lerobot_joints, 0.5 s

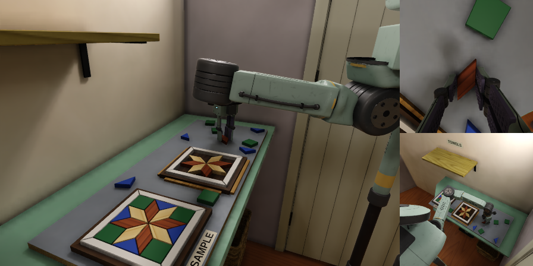R joints -28 99 93 112 83 85 -46, 633 -219 792, 0 0 -100, -61 -79 0, 30. Torso joints 596. Base. Camera 371 670 1164, 36 -86 -37, -92 -39 2
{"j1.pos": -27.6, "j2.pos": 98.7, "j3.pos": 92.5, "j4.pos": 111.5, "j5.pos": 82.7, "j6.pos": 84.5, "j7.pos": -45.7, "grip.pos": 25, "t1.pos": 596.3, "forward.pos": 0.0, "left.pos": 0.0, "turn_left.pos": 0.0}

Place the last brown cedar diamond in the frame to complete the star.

{"j1.pos": -29.0, "j2.pos": 100.6, "j3.pos": 89.7, "j4.pos": 111.7, "j5.pos": 80.0, "j6.pos": 86.4, "j7.pos": -44.3, "grip.pos": 19, "t1.pos": 596.2, "forward.pos": 0.0, "left.pos": 0.0, "turn_left.pos": 0.0}
